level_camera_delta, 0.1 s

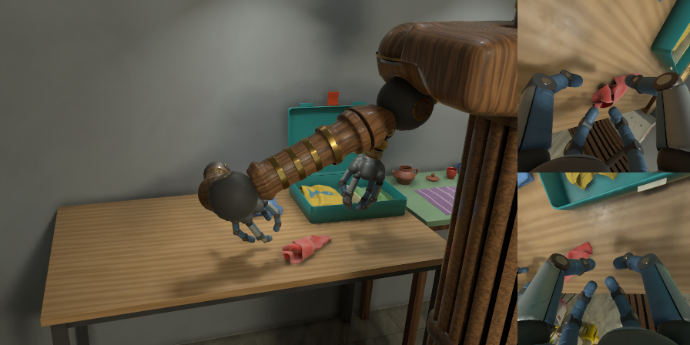R 354 733 1582, -24 97 -7, 71 13 -69, 33, tips 0 -35 179, 38 0 179, 0 17 179, -33 0 179. L 50 778 1462, 57 79 25, -1 -29 96, 73, tips 0 65 179, 64 0 179, 0 -28 179, -27 0 179. Base. Camera 872, 1 37 93, 100 -3 0

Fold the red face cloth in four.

R500500500500500500499t500500500i500500500m500500500r501500500 L499500502509514503499t500499500i500500500m500500500r500500500 B500500500
